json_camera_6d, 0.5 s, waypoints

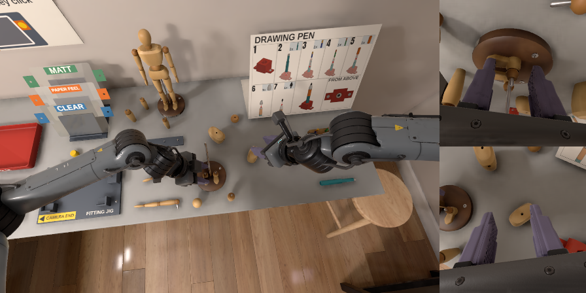R 127 -2 640, -36 -8 93, 75 -62 24, 42. L -55 94 721, 49 27 83, -10 -93 36, 42. Base. Camera 1529, 0 -36 -93
{"right": {"position": [0.127, -0.002, 0.640], "rotation": [-0.562, -0.778, -0.282, 0.745, -0.624, 0.236], "gripper": 0.042}, "left": {"position": [-0.055, 0.094, 0.721], "rotation": [-0.867, 0.258, 0.425, -0.098, -0.927, 0.362], "gripper": 0.042}, "base": [0.000, 0.000, 0.000]}

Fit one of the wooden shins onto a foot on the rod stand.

{"right": {"position": [0.124, -0.002, 0.640], "rotation": [-0.562, -0.778, -0.282, 0.745, -0.624, 0.236], "gripper": 0.043}, "left": {"position": [-0.092, 0.064, 0.694], "rotation": [-0.888, 0.192, 0.418, -0.029, -0.930, 0.365], "gripper": 0.042}, "base": [0.000, 0.000, 0.000]}
